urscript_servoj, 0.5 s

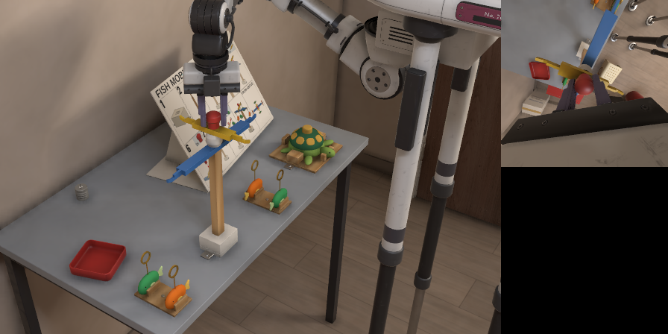R joints 2 115 -76 110 -62 93 163, 461 365 343, 0 0 -100, -78 -62 0, 30. Torso joints 667. Base. Camera -285 1292 1040, 47 -67 -57, -82 -57 0
servoj([0.0435, 2.0127, -1.3290, 1.9200, -1.0738, 1.6279, 2.8456])
rq_move(185)
set_torso([0.667])
set_base([0.000, 0.000, 0.0000])

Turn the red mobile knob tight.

servoj([0.0367, 1.9819, -1.3076, 1.9190, -1.0992, 1.6551, 2.6567])
rq_move(151)
